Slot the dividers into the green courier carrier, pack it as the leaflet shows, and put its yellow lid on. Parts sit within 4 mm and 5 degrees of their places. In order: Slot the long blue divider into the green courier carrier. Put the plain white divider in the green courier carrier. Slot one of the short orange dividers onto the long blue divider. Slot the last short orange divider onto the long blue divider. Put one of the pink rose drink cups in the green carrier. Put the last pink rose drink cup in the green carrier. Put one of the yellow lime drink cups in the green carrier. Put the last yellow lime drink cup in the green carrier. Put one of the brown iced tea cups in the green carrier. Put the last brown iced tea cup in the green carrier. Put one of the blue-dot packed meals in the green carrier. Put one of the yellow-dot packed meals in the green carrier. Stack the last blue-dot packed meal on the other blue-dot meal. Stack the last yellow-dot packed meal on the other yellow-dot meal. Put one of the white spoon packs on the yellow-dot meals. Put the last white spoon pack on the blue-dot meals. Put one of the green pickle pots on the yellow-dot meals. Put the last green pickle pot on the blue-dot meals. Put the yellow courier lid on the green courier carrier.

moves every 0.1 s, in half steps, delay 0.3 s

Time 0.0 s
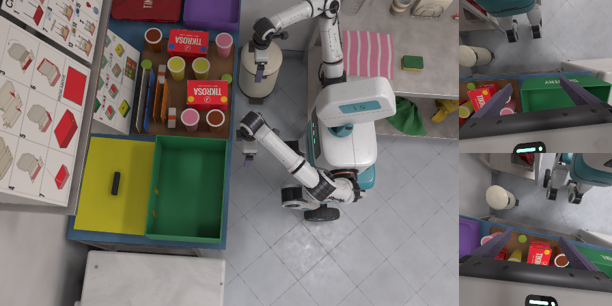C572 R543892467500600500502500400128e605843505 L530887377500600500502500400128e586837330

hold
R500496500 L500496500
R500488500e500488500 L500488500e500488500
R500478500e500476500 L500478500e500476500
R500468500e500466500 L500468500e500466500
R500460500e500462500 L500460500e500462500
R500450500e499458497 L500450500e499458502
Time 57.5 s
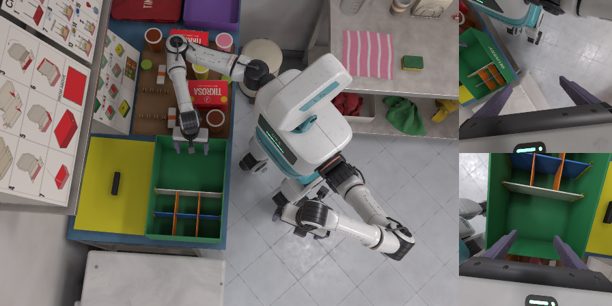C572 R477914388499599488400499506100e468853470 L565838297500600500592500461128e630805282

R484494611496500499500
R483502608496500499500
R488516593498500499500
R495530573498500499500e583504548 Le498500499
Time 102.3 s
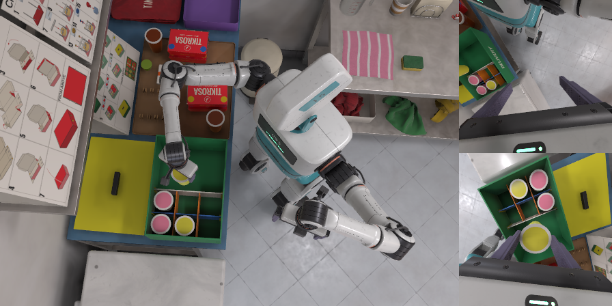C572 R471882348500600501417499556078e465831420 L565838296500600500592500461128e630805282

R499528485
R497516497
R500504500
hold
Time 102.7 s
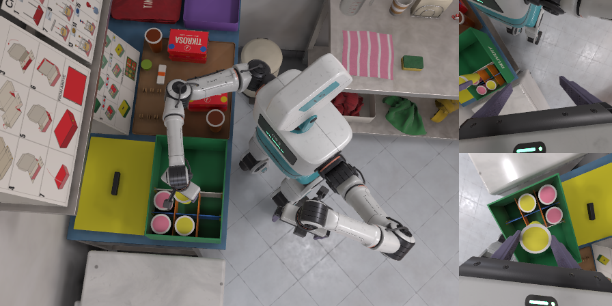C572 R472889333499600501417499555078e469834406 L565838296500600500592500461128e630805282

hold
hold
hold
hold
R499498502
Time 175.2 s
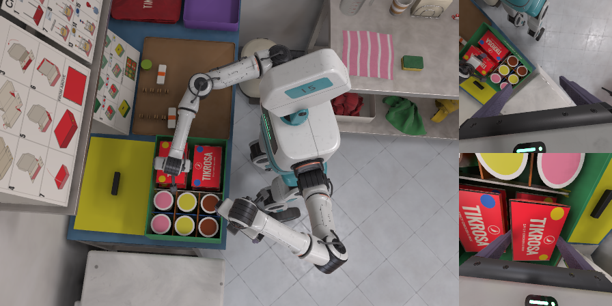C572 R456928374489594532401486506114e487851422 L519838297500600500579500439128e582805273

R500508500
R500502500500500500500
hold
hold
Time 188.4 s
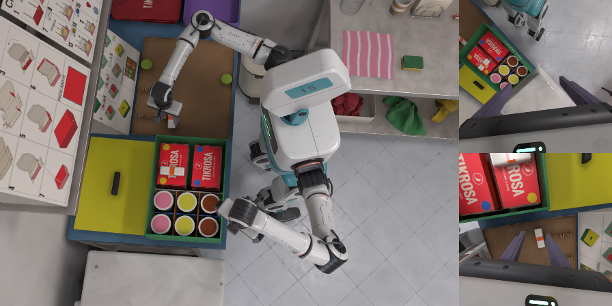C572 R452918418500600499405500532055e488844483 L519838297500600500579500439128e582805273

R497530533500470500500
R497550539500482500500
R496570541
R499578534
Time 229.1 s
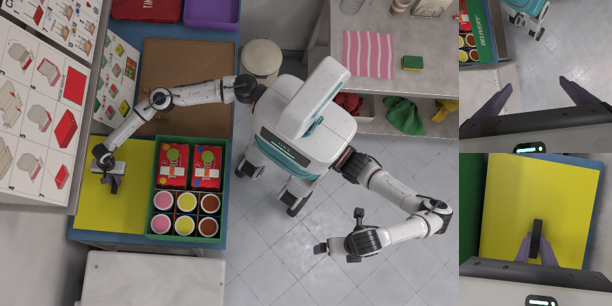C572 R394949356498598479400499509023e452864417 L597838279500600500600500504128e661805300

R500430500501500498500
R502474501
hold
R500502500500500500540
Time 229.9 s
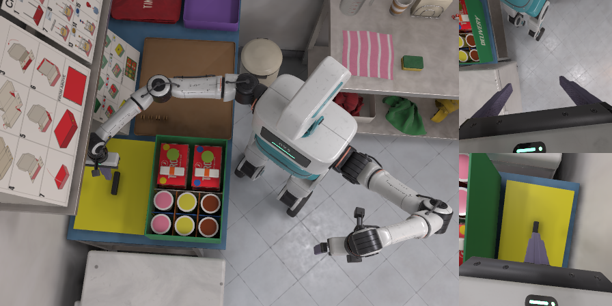C572 R394921356498598479400499509000e451852421 L597838279500600500600500504128e660805300

R499576510500500500529
R498572506
R499566496500500500500
R500560489
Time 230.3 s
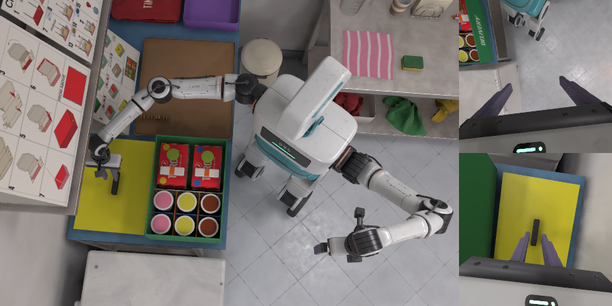C572 R394933358498598479400500509040e451856422 L597838279500600500600500504128e661805300

R500550489
R499538491500500500460
R499524496500500500460
R499510497500500500460
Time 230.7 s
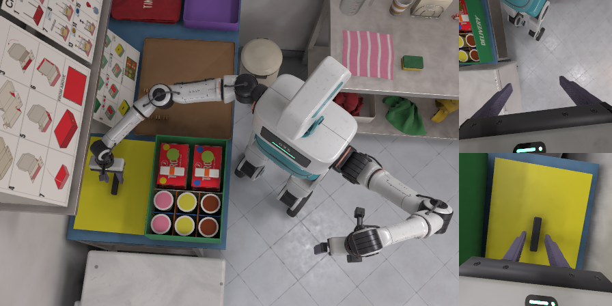C572 R394948358498598479400500509050e452863418 L597838279500600500600500504128e661805300

hold
R500500500500500500465
hold
hold
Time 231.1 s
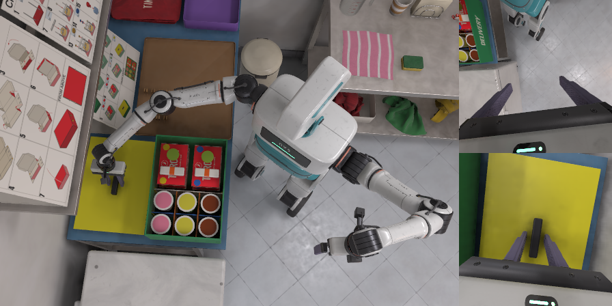C572 R394954357499598479400500509036e453867414 L597838279500600500600500504128e661805300

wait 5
R499500502
hold
hold
R499474502
R499444502
R499410496
R503390497
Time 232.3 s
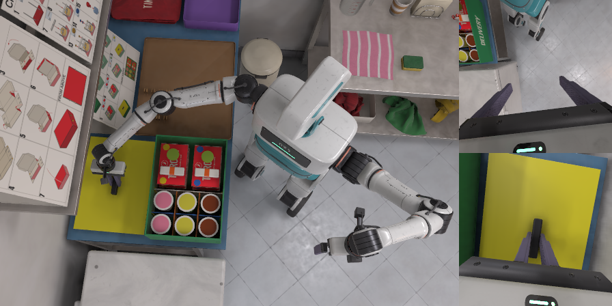C572 R394953357499598479400500508022e453867414 L597838279500600500600500504128e661805300

R501384498
R500386500
R505388498
R515390495
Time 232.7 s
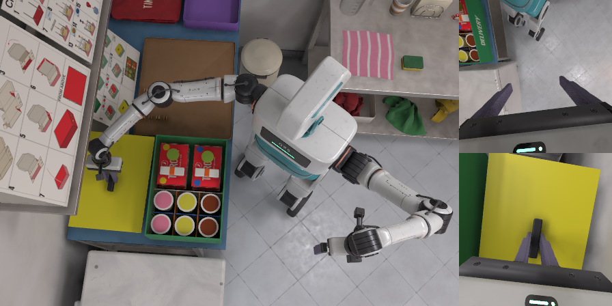C572 R394934357498598480400500509022e451859419 L597838279500600500600500504128e660805300

R540404495e502456530
R567422492
R591452490500498500500
R605478486
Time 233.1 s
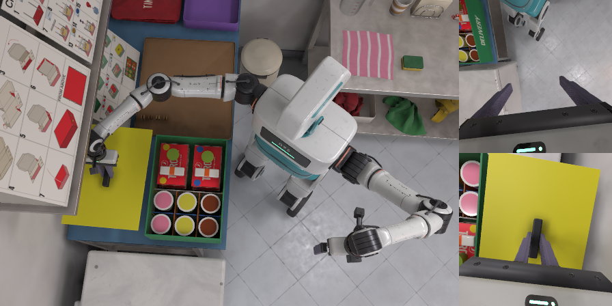C572 R396911356498598480400500509022e451849421 L597838279500600500600500504128e660805300

R611496486
R611500486499496497500
R611502486
R612502484
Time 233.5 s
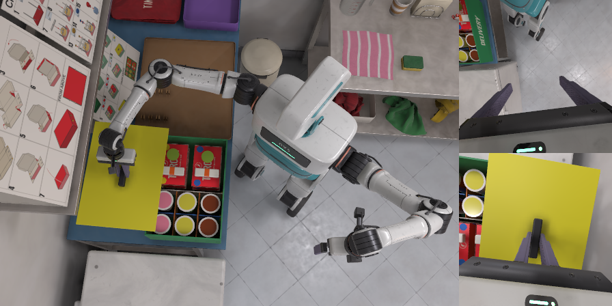C572 R419903354497598480400499509022e452845435 L597838279500600500600500504128e660805300

R612502484e502496507
R611502486e501492498
R611502486e499492491
R609506486e497494484
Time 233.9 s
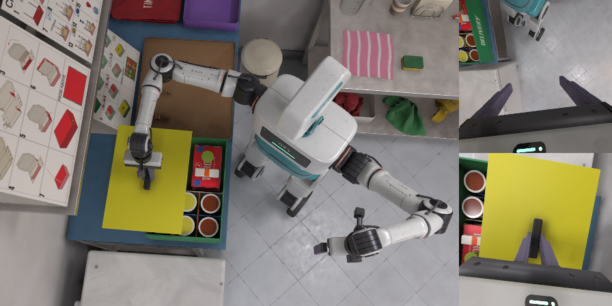C572 R439903351497598480400499508022e453845439 L597838279500600500600500504128e660805300

R598510486501496498500e496494475
R582516489e496496475
R556522492
R531522496
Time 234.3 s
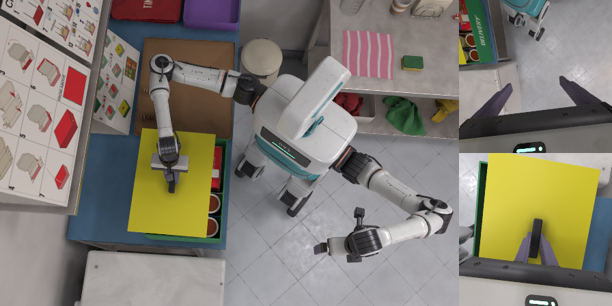C572 R463905348497598480400499508022e453844437 L597838279500600500600500504128e660805300

R513514498
R504506499
hold
hold
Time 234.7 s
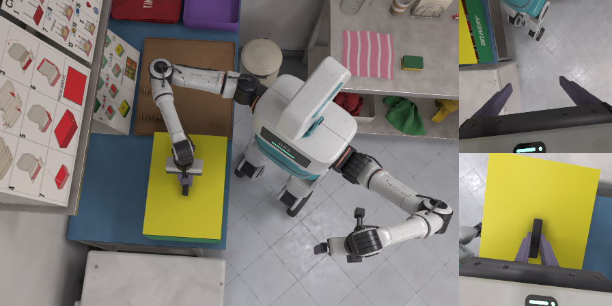C572 R473910347498598480400500506022e452844432 L597838279500600500600500504128e660806300

hold
R497500503499500502500
R494504504501500504500
R497508503
R500510500
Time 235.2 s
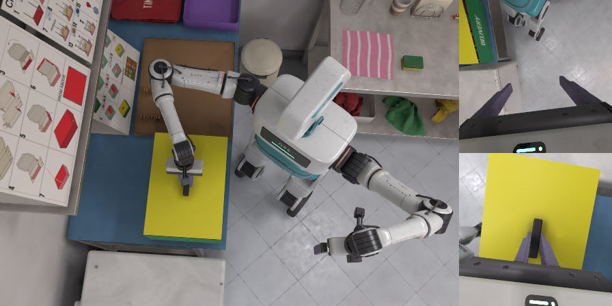C572 R473910347498598480400500506022e452844432 L597838279500600500600500504128e660806300

R504506495
R507500492
R506500496
R503504499498500499500
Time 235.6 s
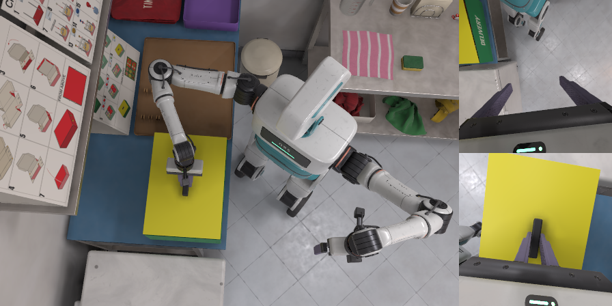C572 R473913347497598480400498506022e452845432 L597838279500600500600500504128e660806300

R499508502497500497500
R499512502499500497518
R499510502
R500506500
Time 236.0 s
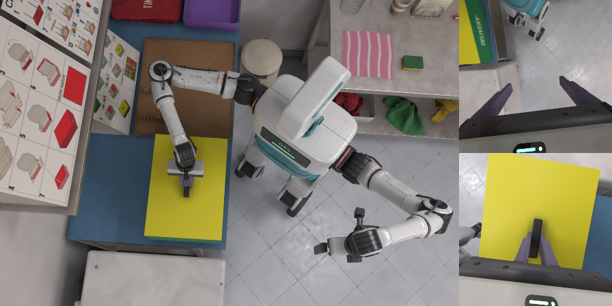C572 R473914346498598479400499506022e452845432 L597838279500600500600500504128e660806300

hold
hold
hold
hold
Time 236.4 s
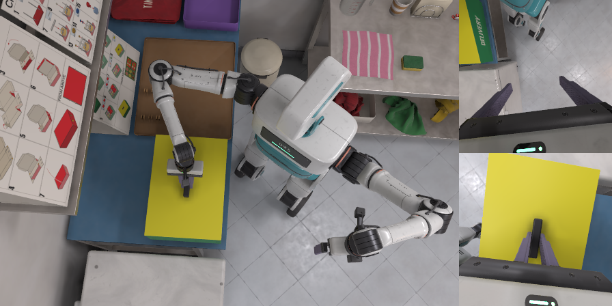C572 R473916347499598479400500506039e452846433 L598838279500600500600500504128e660806300

hold
hold
R500478506500500500508
R500452511500500500519
R501430515
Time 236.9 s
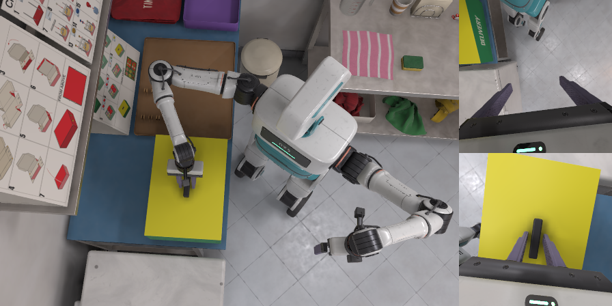C572 R473916347498598479400499506040e452847433 L597838279500600500600500504128e660806300

R502422518500500500527
R501428515e505474515
R502442513501500498503
R500458511
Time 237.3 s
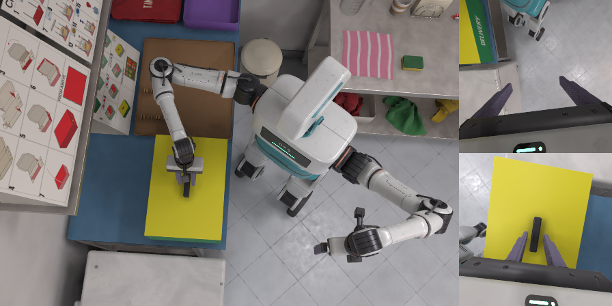C572 R473907349498598479400499506052e452844435 L597838279500600500600500504128e660806300

R500470506
R499484502
R500496500
hold
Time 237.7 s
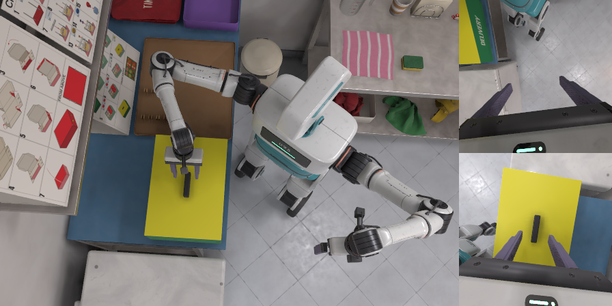C572 R473893352499598478400500506070e454840438 L597838279500600500600500504128e661805300

hold
hold
hold
hold
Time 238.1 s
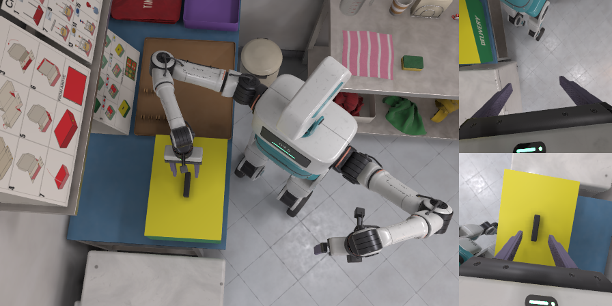C572 R473892352499598478400500506070e454840438 L597838279500600500600500504128e661805300

hold
hold
hold
hold
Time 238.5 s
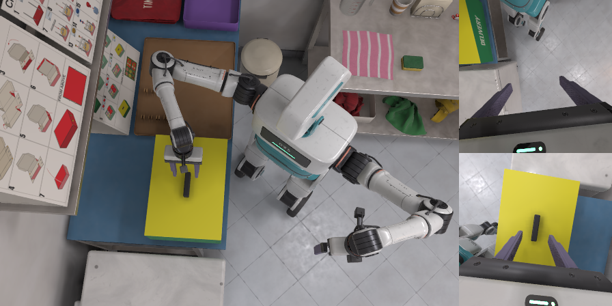C572 R473892352499598479400500506070e454840438 L597838279500600500600500504128e661805300

hold
